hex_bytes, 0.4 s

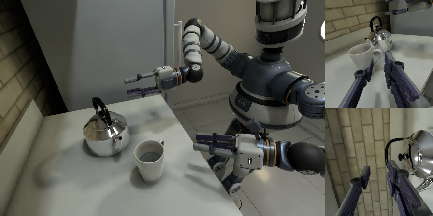R -111 259 503, -96 8 -27, 9 99 -6, 34. L 103 353 326, -90 20 38, 42 18 89, 22. Camera 483, -1 57 82, 100 2 0

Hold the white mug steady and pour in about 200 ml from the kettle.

7F97F07E9800800800B778087FF7E4800800800D03
